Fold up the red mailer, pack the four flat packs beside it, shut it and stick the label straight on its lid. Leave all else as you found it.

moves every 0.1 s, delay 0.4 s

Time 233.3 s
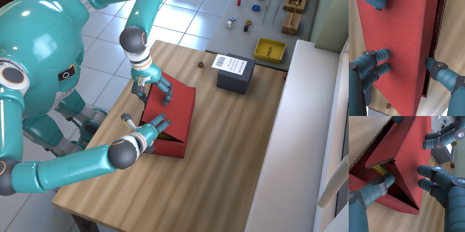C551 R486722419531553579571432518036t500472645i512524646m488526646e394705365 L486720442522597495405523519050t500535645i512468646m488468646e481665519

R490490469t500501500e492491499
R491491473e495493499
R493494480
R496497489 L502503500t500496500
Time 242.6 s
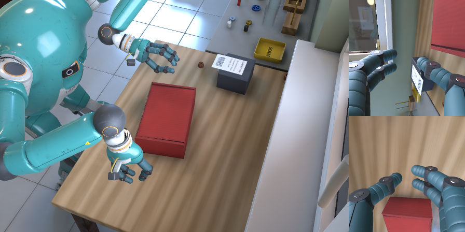C551 R475719375517599497404517520014t500484645i512515647m488515647e396694370 L499712474590525463477597510030t500524645i512478647m488477647e487659544

B507536501
B507535501
B507534501
B507532501
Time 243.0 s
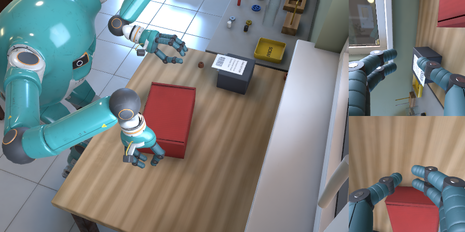C551 R482718388517599497403517520014t500484645i512515647m488515647e404693381 L507712486590524463477597509030t500524645i512478647m488477647e494659555

B507530501
B506526501
B504522500
B503517500
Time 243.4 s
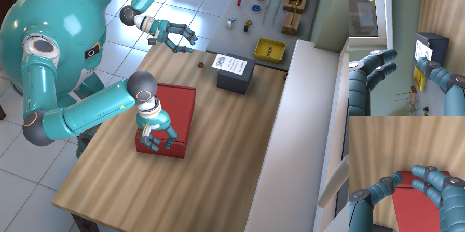C551 R491718401517599497403517520014t500484645i512515647m488515647e413693394 L516712500590525464477597509030t500524645i512478647m488477647e503659569

B502511500
B501505500
hold
hold
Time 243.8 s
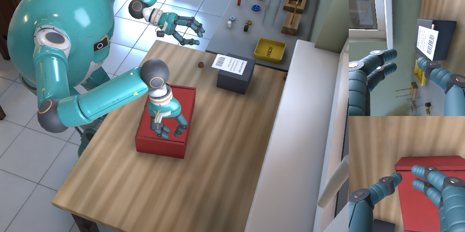C551 R498718411517599497403517519014t500484645i512515647m488515647e420694404 L522712510590525464477597509030t500524645i512478647m488477647e510659579

hold
hold
L501503500
L504520496
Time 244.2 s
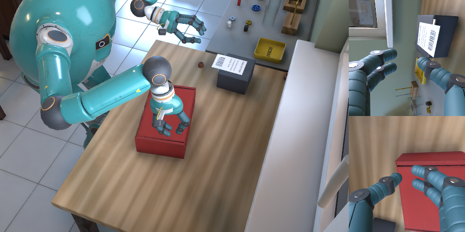C551 R499718413517599497403517519014t500484645i512515647m488515647e422693407 L523712511590525464477597509030t500524645i512478647m488477647e511659582

L508538492
L512545492e508526478
L513539493e502514480
L509525496e500507487
L504511498
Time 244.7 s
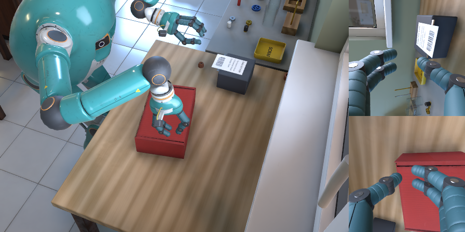C551 R499718413517599497403517519014t500484645i512515647m488515647e422693407 L524715511590524464477597509030t500524645i512478647m488477647e512661580

hold
hold
hold
hold
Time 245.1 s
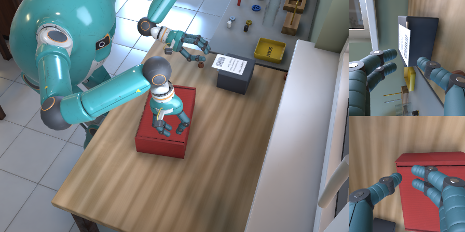C551 R499718413517599497403517519014t500484645i512515647m488515647e422694407 L529731507590524464478597509030t500524645i512478647m488477647e514669572

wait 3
L509502496
L518503491
L520504491
L517504492
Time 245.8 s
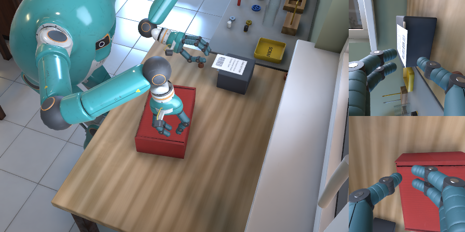C551 R499718413517599497403517519014t500484645i512515647m488515647e422694407 L529732507590524464478597509030t500524645i512478647m488477647e514670571

L512503495
L508502497
L504501498
hold
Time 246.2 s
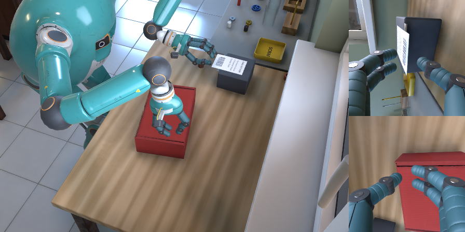C551 R499718413517599497403517519014t500484645i512515647m488515647e422694407 L535733504590524464478597509030t500524645i512478647m488477647e515671572

L500500500
hold
Lt500496500i500505500m500504500
Lt500495500m500505500
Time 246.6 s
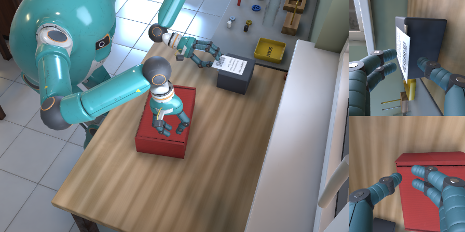C551 R499718413517599497403517519014t500484645i512515647m488515647e422694407 L539734503590524464478597509030t500524645i512478647m488477647e515671573

Lt500495500i500505500m500505500
Lt500495500i500505500m500505500
Lt500495500i500505500m500505500
Lt500495500i500506500m500505500
Lt500495500i500506500m500505500
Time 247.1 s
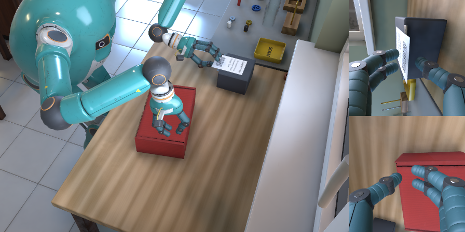C551 R499718413517599497403517519014t500484645i512515647m488515647e422694407 L539734503590524464478597509022t500520645i512481647m488480647e515671573

Lt500495500i500506500m500505500
Lt500495500i500506500m500505500
Lt500495500i500506500m500505500
Lt500495500m500505500
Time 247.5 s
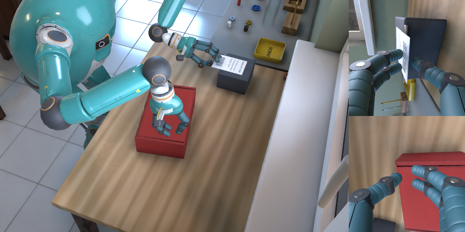C551 R499718413517599497403517519014t500484645i512515647m488515647e422694407 L539734503590524464478597509011t500515645i512487647m488486647e515671573

Lt500499500i500502499m500501500
Lt500498499i500504498m500501499
Lt500498498
Lt500496499i500505499m500503499
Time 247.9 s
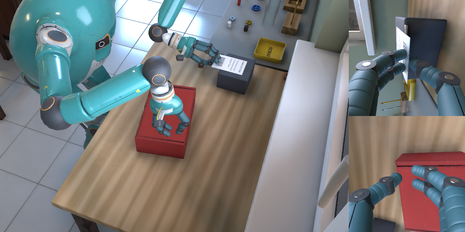C551 R499718413517599497403517519014t500484645i512515647m488515647e422694407 L539734503590524464478597509000t500509646i512492648m488492647e515671573

Lt500496499
hold
Li500505498
hold
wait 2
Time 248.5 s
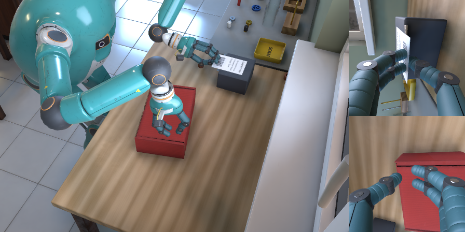C551 R499718413517599497403517519014t500484645i512515647m488515647e422694407 L539734503590524464478597509000t500509646i512493648m488493647e515671573

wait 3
L499495500
L498489501
L496486501
L494486502
L494488503
L493488501
L488478496
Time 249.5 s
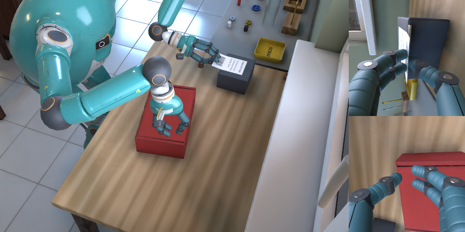C551 R499718412517599497403517519014t500484645i512515647m488515647e422694407 L539732503590524464477597509000t500509646i512494647m488493647e515670574

L481468490i500502499
L473471480500498500500e483481478
L469481471500497500500e480488463
L468489465500496500500
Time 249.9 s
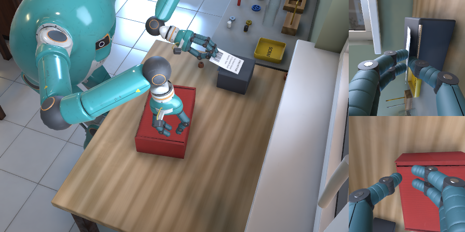C551 R499718413517599497403517519014t500484645i512515647m488515647e422694407 L536727504590524463477597509000t500508646i512495647m488493647e514666575

L468493463500495501500
L469495462500495501500
L470497461500496500500
L472500460500496500500
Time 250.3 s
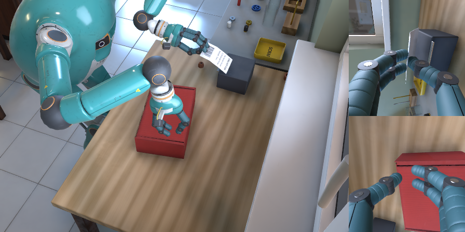C551 R499718413517599497403517519014t500484645i512515647m488515647e422694407 L525715496591525466477597509000t500508646i512494647m488493647e507659567

L473501459500496501500
L474502458500496501500
L474502458500496501500
L475502458500497500500
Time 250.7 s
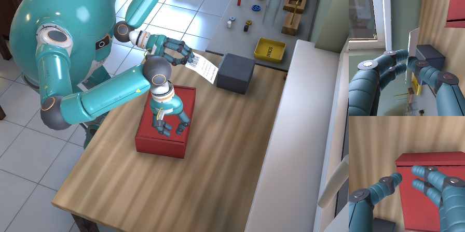C551 R499718413517599497403517519014t500484645i512515647m488515647e422694407 L511713479593526472475597507000t500508646i512494647m488493647e496661547

L476502459500498500500
L478502463
L482502469
L489501480
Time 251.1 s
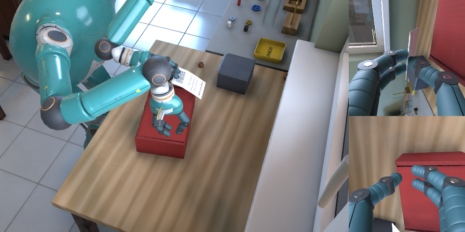C551 R499718413517599497403517519014t500484645i512515647m488515647e422694407 L499714461594527479473596506000t500508646i512495647m488493647e481668531

L495500491
hold
hold
hold
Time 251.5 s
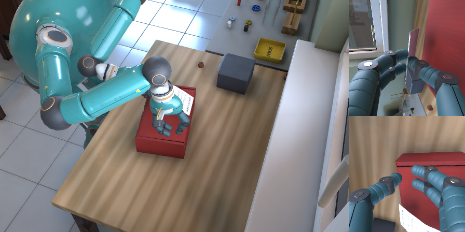C551 R499718413517599497403517519014t500484645i512515647m488515647e422694407 L489715445594528482473596506000t500508646i512495647m488493647e466676520

hold
hold
R501500501 L501500501 B500499500
R501500502 L501500502 B500498500
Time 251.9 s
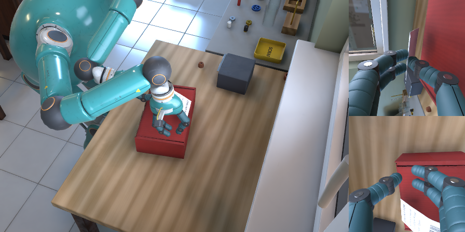C551 R499718413517599497403517519014t500484645i512515647m488515647e422694407 L488715443594527481473596505000t500508646i512495647m488493647e463677519

R502500503 L502500503 B499496500
R502500505 L502500504 B499495500
R503500506 L503500506 B499493500
R504500507 L504500507 B499492500
R505500508 L505500508 B499491500
R505500509 L505500509500499500500 B499490500
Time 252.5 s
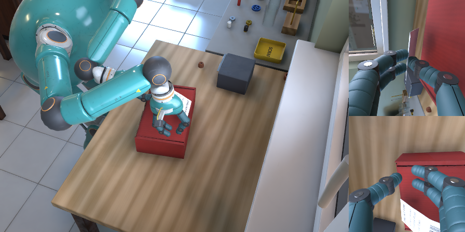C551 R499718413517599497403517519014t500484645i512515647m488515647e422694406 L488715443594527481473596505000t500508646i512495647m488493647e464676518

R505500510 L505500511 B499489500
R505501511 L505500511 B499488500
R506501512 L506500512 B499487500
R507500513 L507500513 B498486500
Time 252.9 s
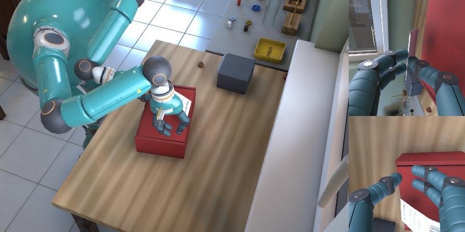C551 R499718413517599497403517519014t500484645i512515647m488515647e422694404 L488715443594527481473596505000t500508646i512495647m488493647e465675517

R507500514 L507500513 B498485500
R507500514 L507500514 B498484501
R508500513 L507500514 B498484501
R509500515 L508500515 B498484500
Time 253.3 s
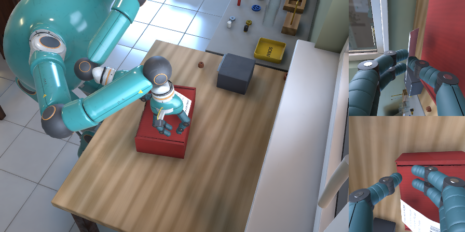C551 R499718413517599497403517519014t500484645i512515647m488515647e423695400 L488715443594527481473596505000t500508646i512495647m488493647e467672515

R508500515 L508500515 B498484500
R508500515 L508500515 B498484500
R507500515 L507500515 B498484500
R507500515 L508500515 B498483500
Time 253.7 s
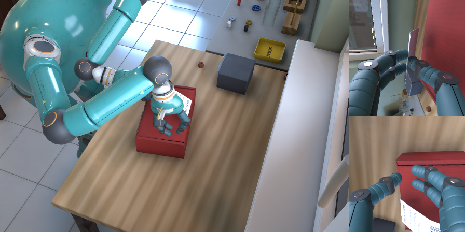C551 R499718413517599497403517519014t500484645i512515647m488515647e425695396 L488715443594527481473596505000t500508646i512495647m488493647e469669513

R508500514 L508500514 B498484500
R508500513 L507500513 B499485500
R507500514 L507500514 B499485500
R507500513 L507500514 B498486500
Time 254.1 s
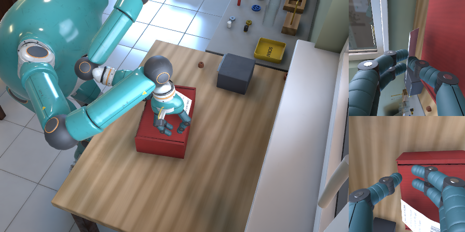C551 R499718413517599497403517519014t500484645i512515647m488515647e427696392 L488715444594527481473596505000t500508646i512495647m488493647e471667511

R506500512 L506500511e511499509 B498487500
R505500512 L505499511 B498487500
R506500511 L505500510 B499488501
R505501509501500500500 L505501509 B499490501
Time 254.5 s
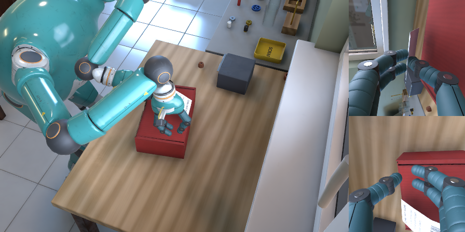C551 R499718413517599497403517519014t500484645i512515647m488515647e428696388 L489715444594527481473596505000t500508646i512495647m488493647e472665508

R505500508 L505500509 B499491500
R504500508 L504500508 B499492500
R503500506 L503500506 B499494500
R502500504 L502500504 B499495500
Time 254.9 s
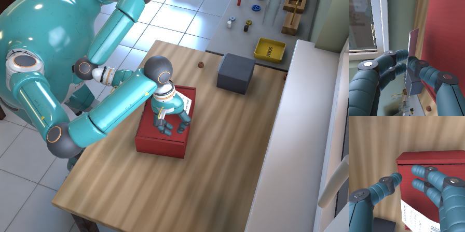C551 R499718413517599497403517519014t500484645i512515647m488515647e430696386 L488715444594527482473596505000t500508646i512495647m488493647e473664507

R502500503 L502500504 B500496500
R501500502
hold
hold
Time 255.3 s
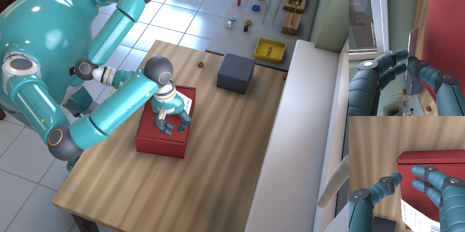C551 R499718413517599497403517519014t500484645i512515647m488515647e430696384 L488715444594527482473596505000t500508646i512495647m488493647e474663506

hold
hold
L500500500
hold
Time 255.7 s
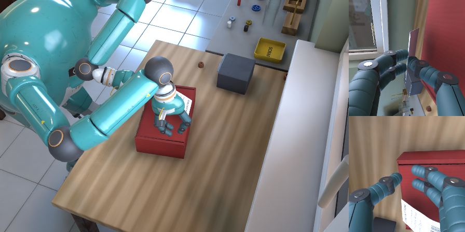C551 R500718413517599497403517519014t500484645i512515647m488515647e431696384 L489715444594527482473596505000t500508646i512495647m488493647e474663506

hold
L499506496500498500500
R501500503 L498511493500496501500
R505500516e505492505 L496512495501497504500
R510499530e511484511 L495511499501499507500
